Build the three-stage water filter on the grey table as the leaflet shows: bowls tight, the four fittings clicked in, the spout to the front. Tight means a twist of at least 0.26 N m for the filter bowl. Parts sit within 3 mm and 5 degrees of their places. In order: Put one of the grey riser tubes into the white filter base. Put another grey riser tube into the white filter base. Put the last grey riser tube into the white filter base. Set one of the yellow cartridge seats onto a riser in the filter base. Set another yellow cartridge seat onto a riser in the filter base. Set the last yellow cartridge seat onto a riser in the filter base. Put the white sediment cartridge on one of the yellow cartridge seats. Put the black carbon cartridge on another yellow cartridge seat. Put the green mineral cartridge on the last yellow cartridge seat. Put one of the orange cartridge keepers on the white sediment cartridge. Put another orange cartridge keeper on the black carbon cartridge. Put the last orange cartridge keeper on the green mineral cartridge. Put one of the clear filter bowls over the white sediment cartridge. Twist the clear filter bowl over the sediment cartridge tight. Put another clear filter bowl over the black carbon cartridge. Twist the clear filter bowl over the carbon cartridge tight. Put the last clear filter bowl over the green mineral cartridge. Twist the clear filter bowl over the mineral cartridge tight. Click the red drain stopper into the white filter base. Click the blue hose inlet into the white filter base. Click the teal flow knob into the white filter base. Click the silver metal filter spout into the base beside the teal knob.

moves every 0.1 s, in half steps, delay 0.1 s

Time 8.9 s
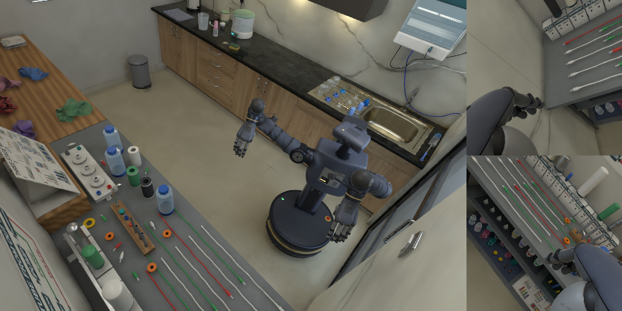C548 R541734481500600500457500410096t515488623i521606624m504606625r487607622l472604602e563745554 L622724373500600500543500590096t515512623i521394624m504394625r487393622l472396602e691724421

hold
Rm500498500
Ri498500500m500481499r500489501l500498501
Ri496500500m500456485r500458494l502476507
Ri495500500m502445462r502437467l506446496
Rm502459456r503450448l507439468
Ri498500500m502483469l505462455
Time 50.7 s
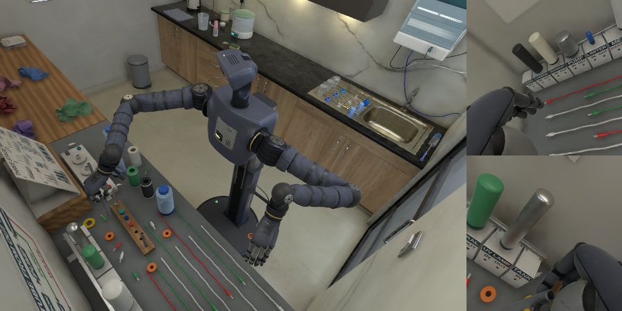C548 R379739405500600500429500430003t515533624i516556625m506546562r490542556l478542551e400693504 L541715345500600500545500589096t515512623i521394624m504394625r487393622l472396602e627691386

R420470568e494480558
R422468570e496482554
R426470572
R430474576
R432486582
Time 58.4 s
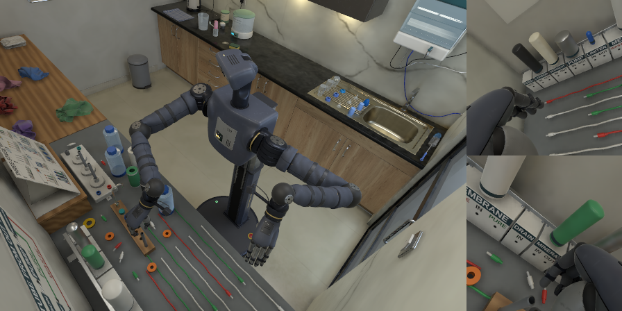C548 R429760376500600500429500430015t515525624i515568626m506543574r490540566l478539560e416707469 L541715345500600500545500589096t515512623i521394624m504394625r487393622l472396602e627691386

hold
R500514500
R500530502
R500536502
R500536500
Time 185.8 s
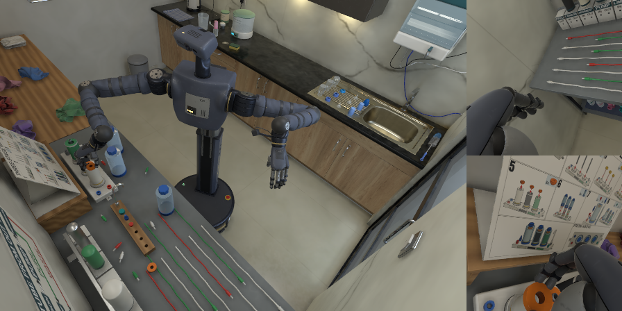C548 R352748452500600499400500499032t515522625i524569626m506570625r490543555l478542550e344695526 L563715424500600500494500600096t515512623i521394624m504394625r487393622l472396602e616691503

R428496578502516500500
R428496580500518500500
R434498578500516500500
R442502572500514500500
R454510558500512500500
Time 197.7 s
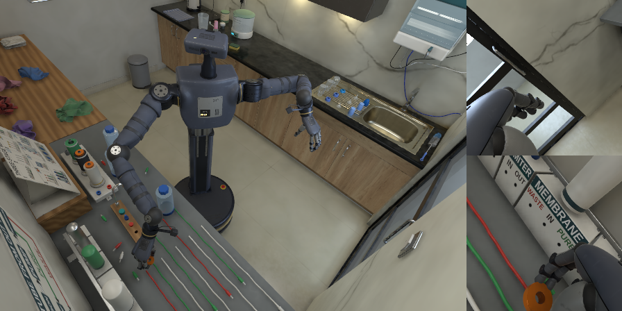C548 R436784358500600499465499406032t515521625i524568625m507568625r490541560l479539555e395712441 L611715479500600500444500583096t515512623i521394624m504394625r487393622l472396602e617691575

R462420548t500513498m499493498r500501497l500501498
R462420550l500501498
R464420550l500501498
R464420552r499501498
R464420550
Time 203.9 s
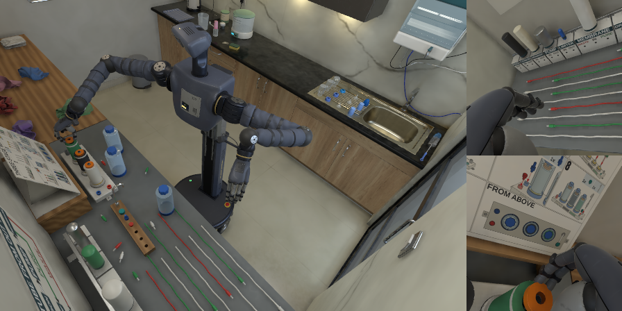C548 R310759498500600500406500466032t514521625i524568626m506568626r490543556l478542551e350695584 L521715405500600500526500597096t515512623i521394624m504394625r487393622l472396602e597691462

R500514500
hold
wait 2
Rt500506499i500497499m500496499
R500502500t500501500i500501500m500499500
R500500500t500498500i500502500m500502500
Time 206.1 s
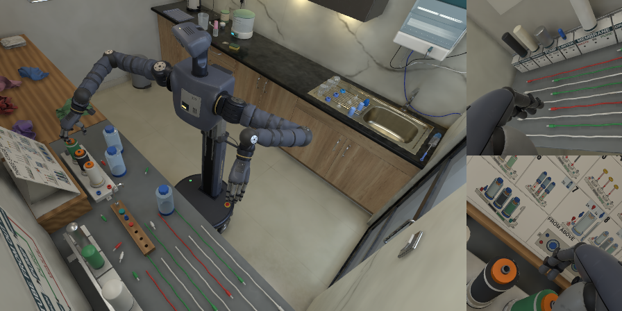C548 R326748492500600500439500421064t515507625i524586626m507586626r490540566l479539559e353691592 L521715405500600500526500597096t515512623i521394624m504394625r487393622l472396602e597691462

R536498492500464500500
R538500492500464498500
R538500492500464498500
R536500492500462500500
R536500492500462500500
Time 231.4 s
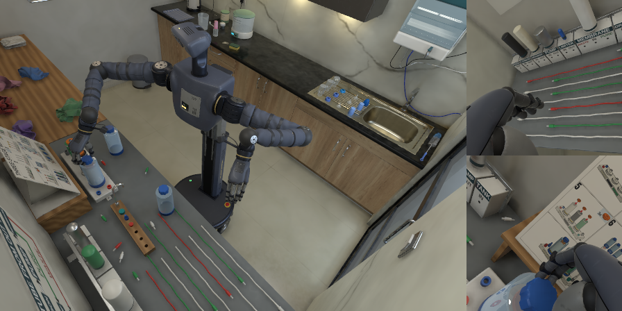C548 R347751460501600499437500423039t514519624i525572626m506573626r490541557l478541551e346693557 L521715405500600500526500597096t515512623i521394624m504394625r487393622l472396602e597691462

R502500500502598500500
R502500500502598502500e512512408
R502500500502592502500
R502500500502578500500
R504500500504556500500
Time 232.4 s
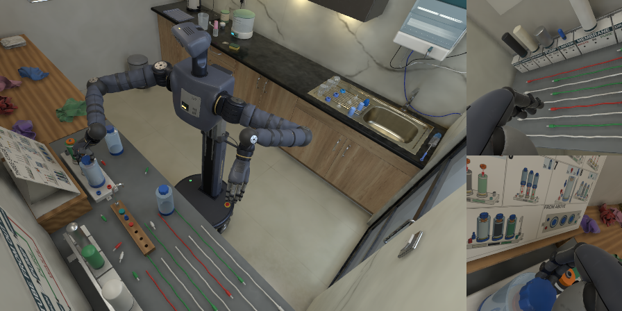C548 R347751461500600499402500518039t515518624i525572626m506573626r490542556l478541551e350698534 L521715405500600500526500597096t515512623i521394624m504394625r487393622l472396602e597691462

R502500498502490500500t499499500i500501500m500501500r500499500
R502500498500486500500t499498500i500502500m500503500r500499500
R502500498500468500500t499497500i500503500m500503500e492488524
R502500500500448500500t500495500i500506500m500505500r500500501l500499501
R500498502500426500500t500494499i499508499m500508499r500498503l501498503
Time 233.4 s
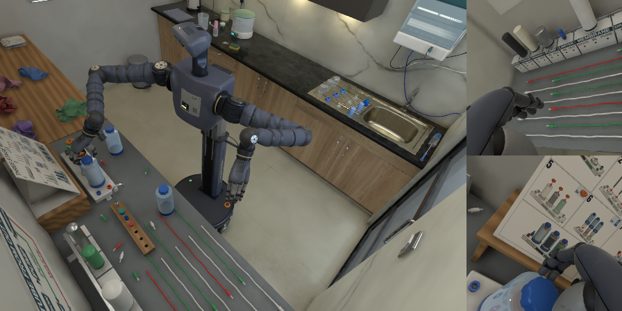C548 R347751461500600501444501417056t515511624i524582626m506583625r490540563l478540556e346693560 L521715405500600500526500597096t515512623i521394624m504394625r487393622l472396602e597691463

R498498500498416500500r500500502
R498498500498426500500r500500502l501500502
R498500500498430498500r500500502
R498500500500432498500
R498500500500432500500l500499501e498500476
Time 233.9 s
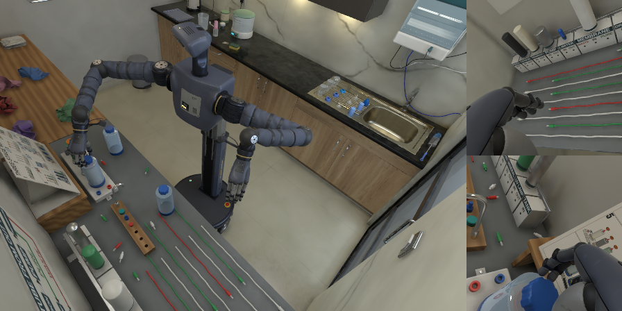C548 R347751461500600500513500401056t515511624i524582626m506582625r490540566l479540559e346692563 L521715405500600500526500597096t515512623i521394624m504394625r487393622l472396602e597691463

R498500500500426500500
R500498498500418500500
R502500498500410500500
R500500500498404500500e508512418
R500500500500402500500
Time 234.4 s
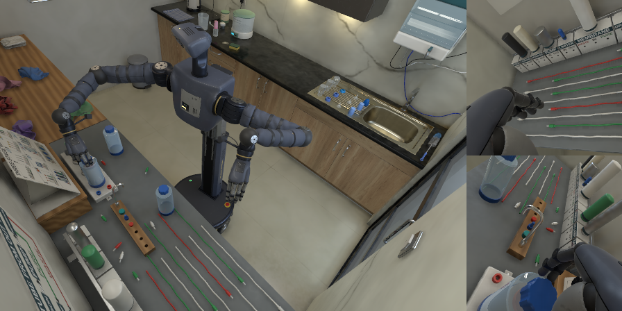C548 R347751461500600500580500440056t515511624i524582626m506582625r490540566l479539560e347695547 L521715405500600500526500597096t515512623i521394624m504394625r487393622l472396602e597691462

R500500498500402500500
R502500500502408500500
R502498500502422502500e528490418
R500498500502442502500
R498500502502470502500
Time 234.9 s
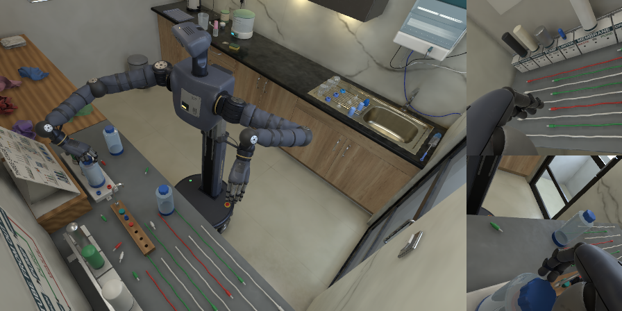C548 R348751460501600499599499513056t515511624i524582626m506582625r490540566l479539560e353695524 L521715404500600500526500597096t515512623i521394624m504394625r487393622l472396602e597691463

hold
R498500502
hold
Rt500505500i500496500m500495500
R500500500500504500500
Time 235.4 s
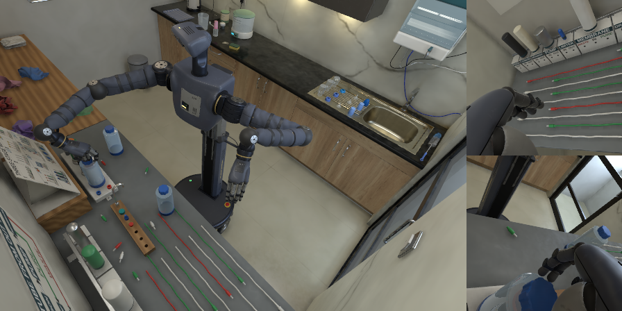C548 R347751461500600500599500516054t515512624i523582626m506581625r490540566l479539560e354695523 L521715405500600500526500597096t515512623i521394624m504394625r487393622l472396602e597691463

R500500500500506500500t500505500i500495500m500495500
R500500500500508500500t500504500i500495500m500495500
R500500500500508500500t500504500i500494500m500495500
R500500502500508500500t500499500i500494500m500495500
R500500502500514500500t500501500i500498500m500499500
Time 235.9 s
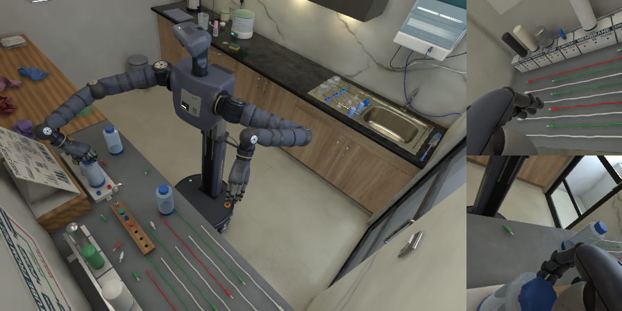C548 R347751460500600500600500510043t515516625i524574626m506574626r490540566l479539560e353695525 L521715405500600500526500597096t515512623i521394624m504394625r487393622l472396602e597691463

R500500500500532500500t501514497i499493498m500494498r500500499l500501499
R498500500500554500500t503527494i499488497m500490497r500500497l501500497
R498500502498576500500t505533491i498485496m500486495l501501497e472498580
R500500502498590500500r500500497
R500500502500596500500t505532491i498483496m499485495r500500497l501500498
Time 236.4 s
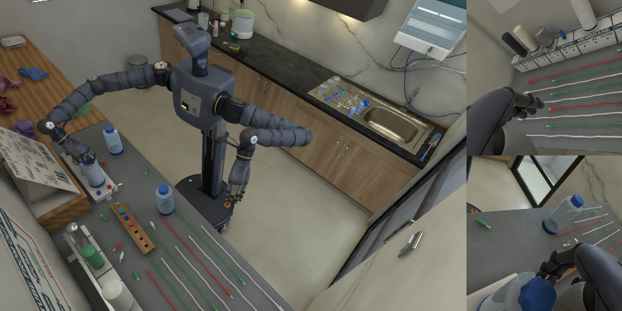C548 R347751460500600500593500463039t514519624i524573625m507573625r490540563l479539557e348695542 L521715405500600500526500597096t515512623i521394624m504394625r487393622l472396602e597691462

R502500502500596500500r500500497l500500498e488486592
R502500502498592500500r500500497l500500498
R502500502498586500500
R502500502498578500500t506532491i498483496r500501497l500501498
R502500502500570500500
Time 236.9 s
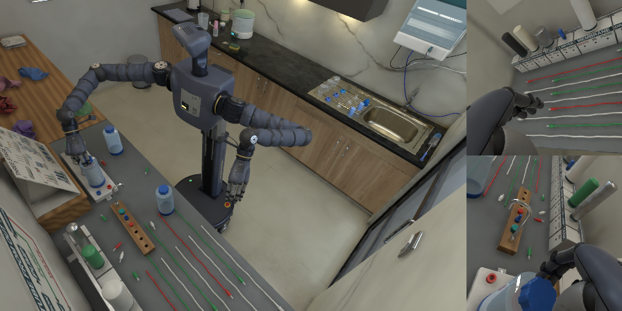C548 R347751460500600500532500405039t513519624i524573625m506573625r491540559l479540554e346691561 L521715405500600500526500597096t515512623i521394624m504394625r487393622l472396602e597691463

R502500502500568500500
R504500502500570500500t507532491r499501499l500501498
R504500502500572500500
R504500500500574500500
R504500500500582500500r500501499
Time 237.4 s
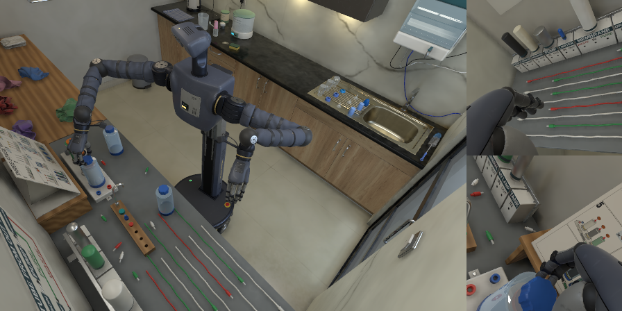C548 R347752461501600500466500406039t514519624i524573626m506573625r490541557l478541551e346690562 L521715405500600500526500597096t515512623i521394624m504394625r487393622l472396602e597691463

R504500500502592502500
R504500498502596502500e502508426
R504500498500598502500
R504500498500598500500e510506412
R502500496502592500500
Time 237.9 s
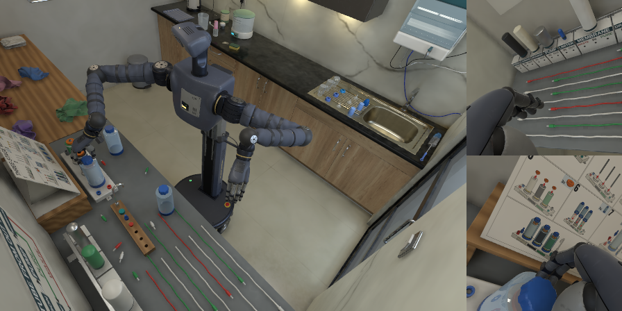C548 R347752461501600499406500466039t514519624i524573626m506573625r490542556l478541551e347692545 L521715405500600500526500597096t515512623i521394624m504394625r487393622l472396602e597691462

R502500496504578502500
R502500498502558502500
R502500498502530500500
hold
hold
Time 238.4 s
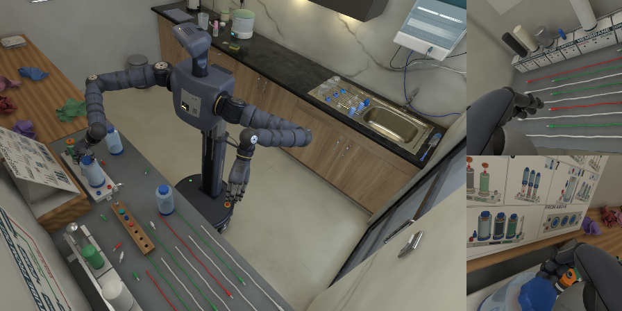C548 R347752461500600499402500518039t514519624i524573626m506573625r490542556l478541551e350695533 L521715405500600500526500597096t515512623i521394624m504394625r487393622l472396602e597691462

Rt507532490i497481495r500501500
Rt504521495i498488497m500490497
R502500496500496500500t501505500i500497500m500498500r500500499
R502500496500494500500t499499500i501501500m500501500r500499500
R502500496500490500500t499498500i501502500m500502500
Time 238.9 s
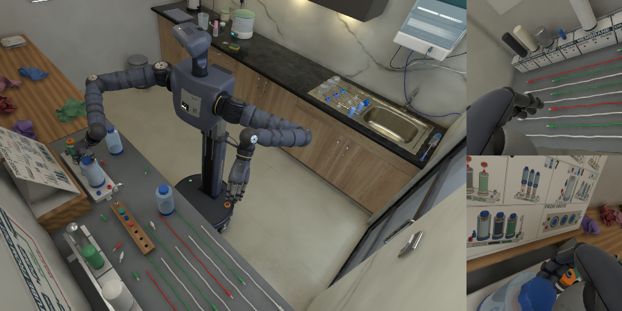C548 R347752461500600499401500517042t515518625i524575626m506574625r490542556l478541551e350695534 L521715405500600500526500597096t515512623i521394624m504394625r487393622l472396602e597691462

R502500496502482500500t500497500i500503500m500503500
R500500498502464500500t500495500i500504500m500505500r500500501l500500501
R500500500500442500500t500493500i499507500m501508500r500500503l500499503e488484546
R500500502500422500500t500496500i500505500m501508500r500499503
R498498502500408500500m501503500r500499507l501498505
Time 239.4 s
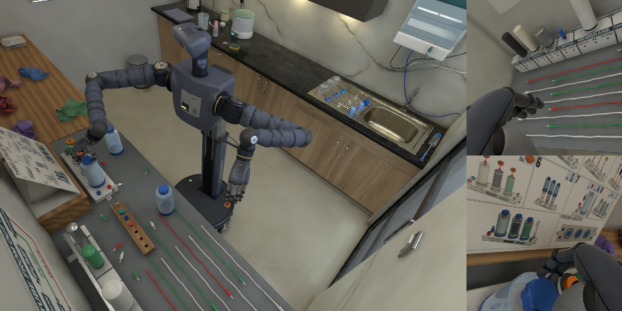C548 R347752460500600500402500481055t515512625i524582626m506582625r490542558l478541553e347692544 L521715404500600500526500597096t515512623i521394624m504394625r487393622l472396602e597691463

R498500502498404500500r500499505l500499504
R500500502498404500500i500499500m500498500r500500504e496490576
R500500500500404500500r500500502l500500502
R500498500498408500500r500500502e500482544
R498500502498418500500l501500502
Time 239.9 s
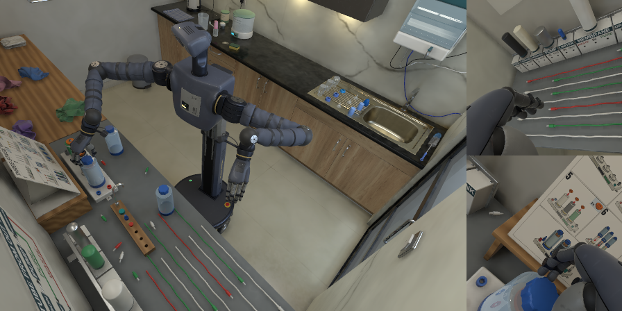C548 R348752460500600501454501411056t515511625i524582626m507583625r490541565l478539558e346689561 L521715405500600500526500597096t515512623i521394624m504394625r487393622l472396602e597691463

R496498500498428500500
R498498498498434498500
R498498500500434498500
R498500500500432500500e500508482
R500502500500428500500
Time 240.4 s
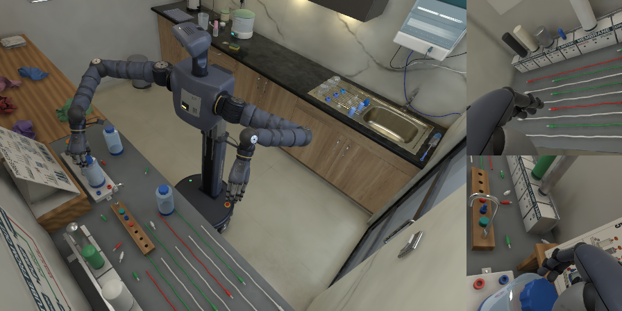C548 R347752461500600500526500403056t515511625i524582626m507582625r490540566l479539559e346690561 L521715405500600500526500597096t515512623i521394624m504394625r487393622l472396602e597690463

R500500500500420500500e500512450
R500500500500410500500
R500498498498404500500
R502500498500402500500
R502500500500402500500e522504398
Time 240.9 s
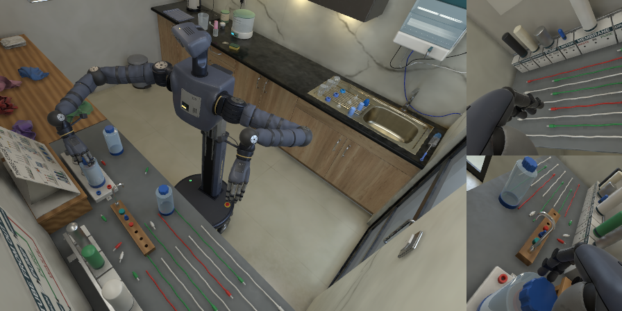C548 R347752461500600499585499448056t515511625i524582626m507582625r490540566l479539559e348694542 L521715405500600500526500597096t515512623i521394624m504394625r487393622l472396602e597691462

R500500500500408500500
R500500500502422502500
R500500500502442502500
R500498502502470502500
hold
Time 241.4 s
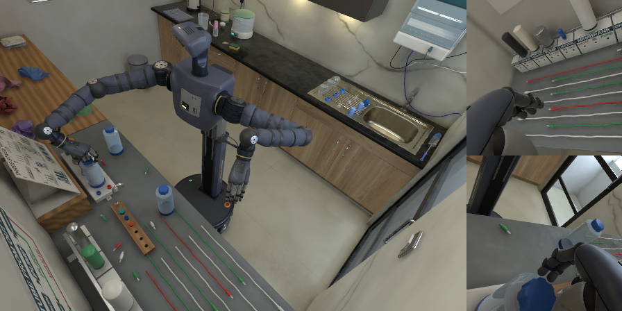C548 R347752460501600499599499515056t515511625i524582626m507582625r490540566l479539559e354694523 L521715405500600500526500597096t515512623i521394624m504394625r487393622l472396602e597690463

hold
hold
hold
R500500498500502500500t500501500i500499500m500498500
R500500500500506500500t500505500i500496500m500495500
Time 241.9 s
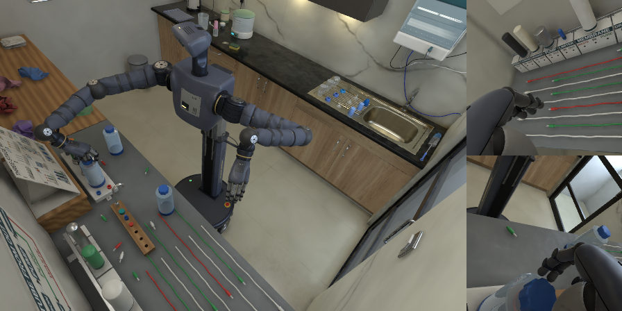C548 R347752460500600500599500516056t515511625i524582626m507582625r490540566l479539559e354694523 L521715405500600500526500597096t515512623i521394624m504394625r487393622l472396602e597690463

R500500502500508500500i500495500m500495500
R498500502500508500500t500505500i500495500m500495500
R500500500500508500500t500504500i500494500m500495500
R500500500500512500500t500504500i500493500m500495500
R500500500500528500500t500499500i500493500m500494500e488496530
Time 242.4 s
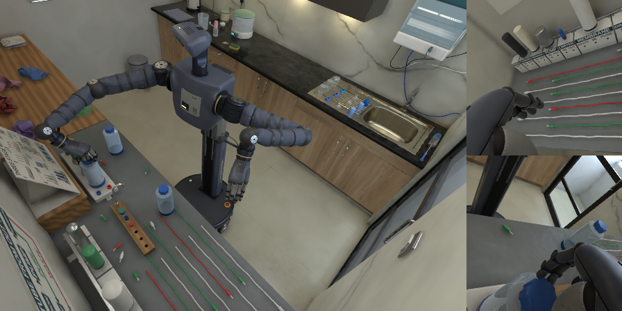C548 R347752460500600500600500509044t515516625i524575626m507575626r490540566l479539559e353695525 L521715405500600500526500597096t515512623i521394624m504394625r487393622l472396602e597690463

R500500500500548500500t501506499i499496499m500497499
R498502500500570500500t502519496i498492497m499492497r500500498l500500498
R496502500500588500500t504531492i498487496m499488495r500500497e476494596
R498500500498596500500t504533491i498485496m499486495l501500497
R500500500498598500500i498483496m500484495r500500497
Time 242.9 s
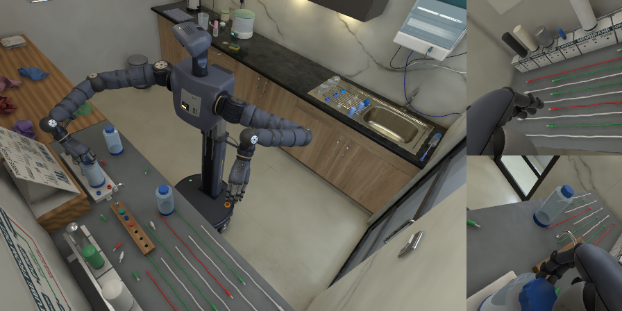C548 R347752460500600500587500450040t514519624i524573625m506574625r490540563l479539557e347693546 L521715405500600500526500597096t515512623i521394624m504394625r487393622l472396602e597691462

R500500500500594500500r500500497l501501498
R500500500500588500500l500500498e496468562
R500500500498578500500r500500497l500500498
R500500502498570500500
R500500502500566500500t505532491r500501497l500501498e500476518
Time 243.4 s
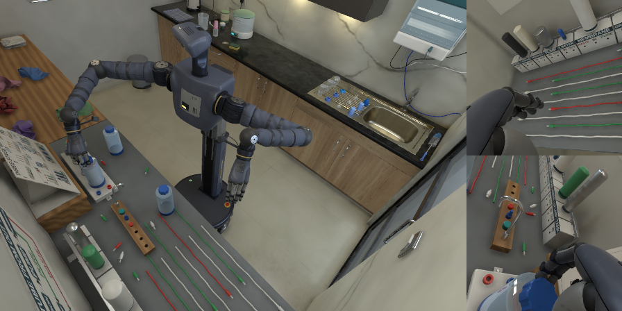C548 R347752460500600500522500402039t513518624i525572625m506573625r491540560l479540554e346687561 L521715405500600500526500597096t515512623i521394624m504394625r487393622l472396602e597691462

R500500502500564500500e500472506
R502500502500564500500 Le500500500
R502500502500564500500t506531491i497483496r499501499l500501499e500492490
R502500500502568500500
R502500500502578502500
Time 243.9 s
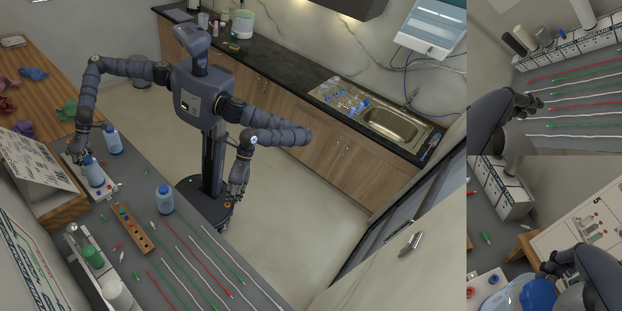C548 R347752460501600500462500408039t513519624i525573625m506574625r490542557l479541552e346683560 L521715405500600500526500597096t515512623i521394624m504394625r487393622l472396602e597691463

R502500500500586502500t507531491r500501499l500500499
R502500500500592500500e502504434
R502500500502596500500
R502500500502598500500e512504408
R502500500502592500500 Le500510498
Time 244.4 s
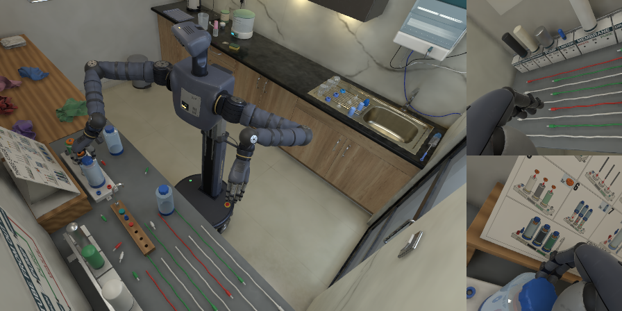C548 R347752461501600498403500476039t515519624i525573625m506573625r490543556l478541551e347685543 L521715405500600500526500597096t515512623i521394624m504394625r487393622l472396602e597690463

R502500498504578500500e518508424
R502500498504556500500
R502500498502526500500
R502498500502508500500
hold
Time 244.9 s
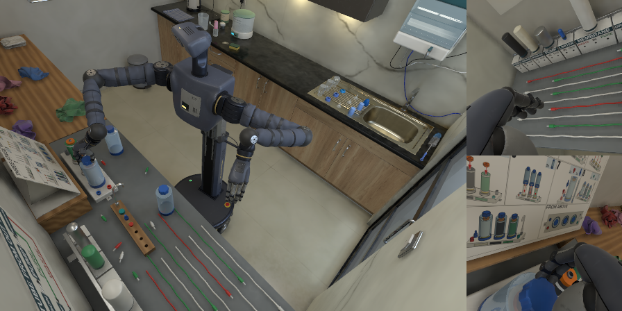C548 R347752461500600499402500518039t515519624i525573625m506573625r490543556l478541551e350687532 L521715405500600500526500597096t515512623i521394624m504394625r487393622l472396602e597691462

hold
R502500498500496500500t503519496i498489498m500490497
R502500498500494500500t500503500i500498500m500498500
R502500498500492500500t500499500i500501500m500501500
R502500498500486500500t500498500i500502500m500502500
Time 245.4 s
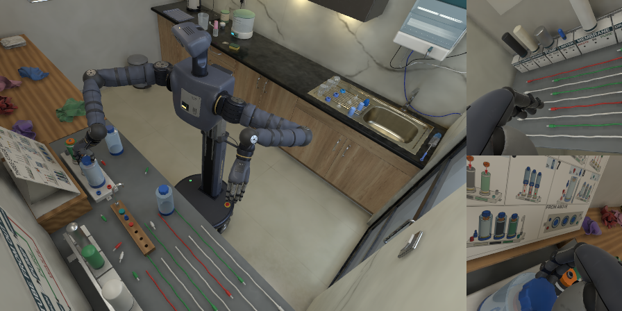C548 R347752461500600499401500516041t515517624i525574626m506574626r490543556l478541551e350687532 L521715405500600500526500597096t515512623i521394624m504394625r487393622l472396602e597691462

R502500498500466500500t500497500i500503500m500503500
R500500500502446500500t500494500i500506500m500505500r500499501l500499501
R500500502500424500500t500494500i499507500m500508500r500497503l501498503e486488566
R500498502500406500500t500496500m500505500r500498506l501498505
R500498504500398500500t500499500
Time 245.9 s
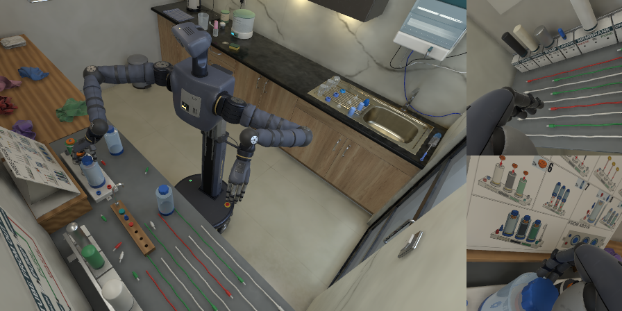C548 R347752460500600500409500458057t515511624i524582626m506583626r490540559l479539554e347685546 L521715405500600500526500597096t515512623i521394624m504394625r487393622l472396602e597691462

R498500502498398500500m500499500r500500503e494496584
R498500500498408500500r500500502l500500502e500486562
R500500500500418498500r500500502
R500500500500424498500r500500502l500500502e502486524
R498498500498432500500r500500502
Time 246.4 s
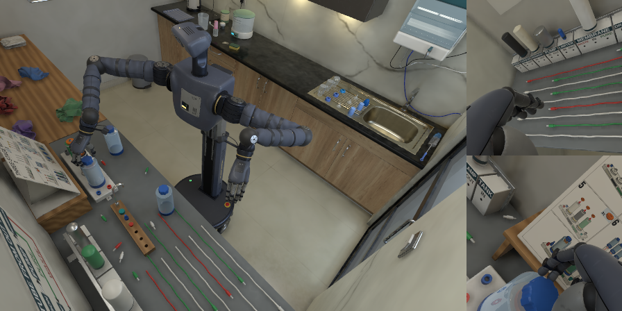C548 R348752461500600501472501404056t515511624i524583626m506582626r490540564l478539558e346682560 L521715405500600500526500597096t515512623i521394624m504394625r487393622l472396602e597691462

R496498500498438500500r500500502l500500502
R498500502500438498500
R498500500500434500500e498534490 Le500502500
R500500498498432500500e500552484
R500500500498428500500e502558472 Le502494502
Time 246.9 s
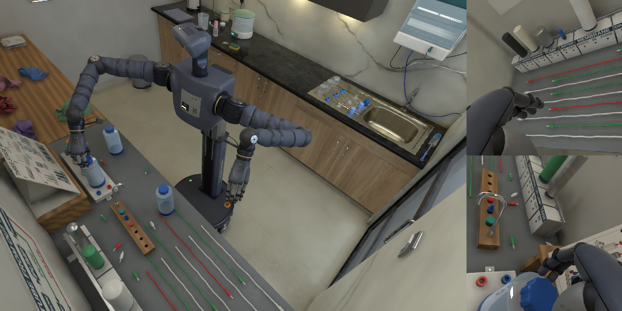C548 R347752461500600500527500404056t515511624i524583626m506582626r490540566l478539559e346688559 L521715405500600500526500597096t515512623i521394624m504394625r487393622l472396602e597692462

R500500500500416500500
R500502500500404500500
R502500498500396500500
R500500498500398500500
R500500498500414502500
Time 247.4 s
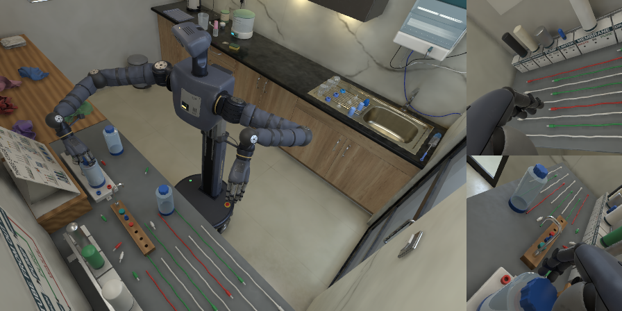C548 R347752460501600499594499466056t515511624i524583626m506582626r490540566l478539559e349697538 L521715405500600500526500597096t515512623i521394624m504394625r487393622l472396602e597691463

R502498500502434502500e520488424
R500498502502462502500
R498498502
hold
hold
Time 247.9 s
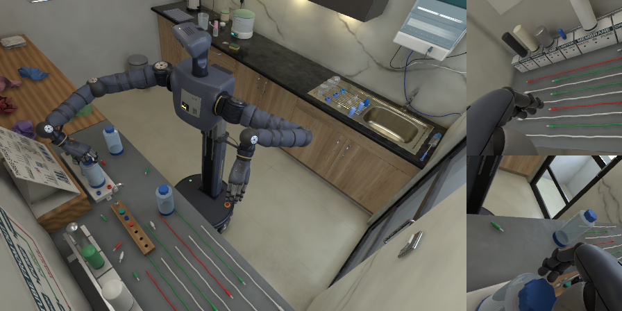C548 R347752461501600499600499497056t515511624i524583626m506582626r490540566l478539559e352695529 L521715405500600500526500597096t515512623i521394624m504394625r487393622l472396602e597691462

R500500500500502502500t500504500i500496500m500495500
R500500498500506502500t500505500
R500498500500508500500t500505500i500495500m500494500
R500500502500506500500t500504500i500494500m501494500
R500500502500508500500t500499500i500494500m501494500
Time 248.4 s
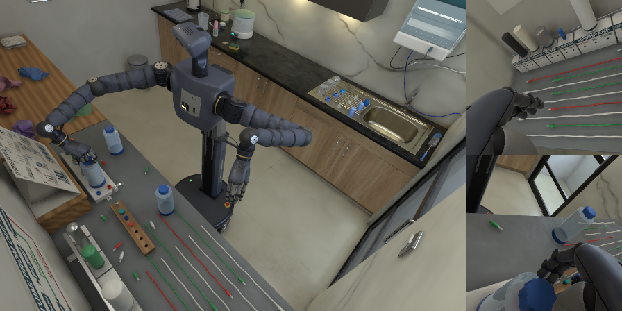C548 R347752460500600499600500493046t515515624i524577626m506575626r490540566l478539559e351695530 L521715405500600500526500597096t515512623i521394624m504394625r487393622l472396602e597691462

R500500500500512500500t500499500i500494500m500494500
R500500500500528500500i500493500m500499500
R498500500500548500500t501506499i499496499m500496498
R496502502500568500500t501519497i499492498m499490497r500500498l501500498e482496572
R496502502500584500500t503530493i498487496m499485494r500500497
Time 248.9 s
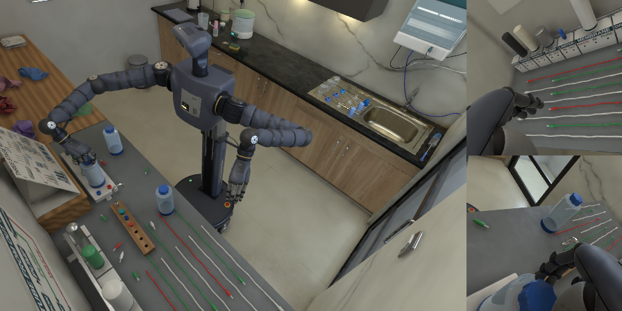C548 R348752460500600500591500458041t515516624i524572626m506573626r490540565l478539559e348695541 L521715405500600500526500597096t515512623i521394624m504394625r487393622l472396602e597691462

R496500502500590500500t503531492i498484496m499483494l501501497
R498500500498590500500t503531492i498483496m500481494r500500497e492484580
R498500500498586500500i497483495r500500497l501500498
R498500502498582500500m500482494r500500497l500500498
R498500502500576500500t504531491r500500497l500500498
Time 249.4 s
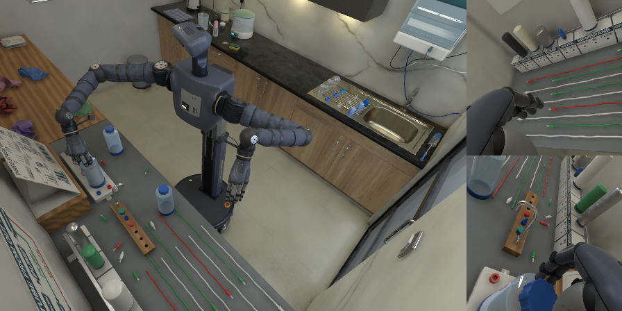C548 R347752460500600500539500408039t514517624i524571625m507572626r490540561l479540556e346691559 L521715405500600500526500597096t515512623i521394624m504394625r487393622l472396602e597691463

R498500504500570500500
R500500504498566500500r500501497l500501498
R500500502498558500500
R500500504500552500500
R500500502500550500500t505531492r499501499l500501498
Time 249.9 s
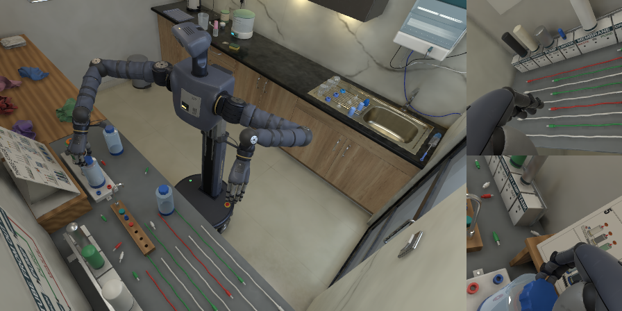C548 R347752460500600500479500402039t513518624i524571625m506573626r490541557l479541553e346689563 L521715405500600500526500597096t515512623i521394624m504394625r487393622l472396602e597691463

R500500502500550500500
R500500504500550500500t508531492m499481493r500501499
R498500504500546500500
R498500504500536500500t512531492r500502499
R498500504502526502500
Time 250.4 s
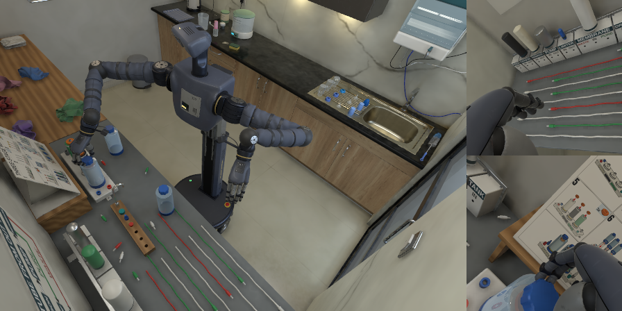C548 R348752460501600499440499420039t508518624i525571625m507573626r490542556l478542551e346691559 L521715404500600500526500597096t515512623i521394624m504394625r487393622l472396602e597691463

R498500504502520502500t515531492
R498500506500518500500
R498500506500518500500
R500500504502520500500t515531492i497483496
R500498502500498500500
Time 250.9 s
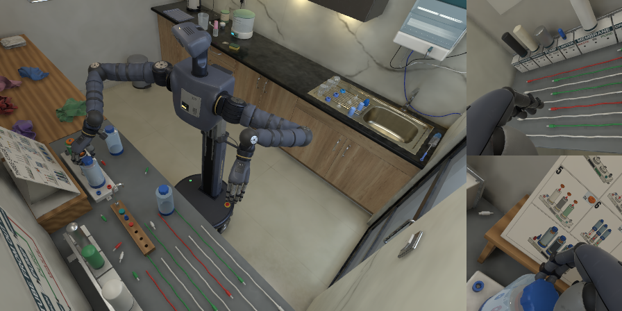C548 R347752460500600499428499430038t508518624i525571625m507573626r490543556l478542551e346691555 L521715404500600500526500597096t515512623i521394624m504394625r487393622l472396602e597691463

Rt518531491
hold
hold
Rt517532491i496483495
hold
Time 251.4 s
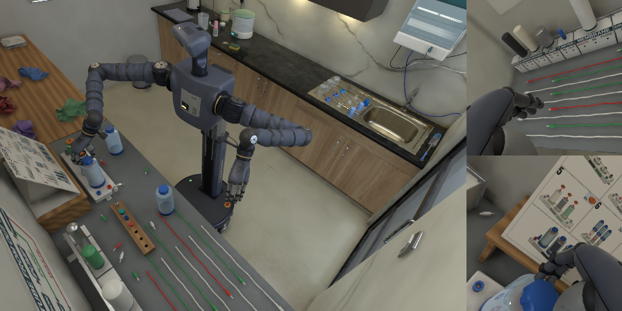C548 R347752460500600499431499427039t510518624i525570626m507573626r490543556l478542551e346691557 L521715405500600500526500597096t515512623i521394624m504394625r487393622l472396602e597691463

R500500502500510500500t518532491
R500500502500516500500
R502500502500518500500t519532491m498480493
R500500502500518500500t521532490
R500500502500514500500
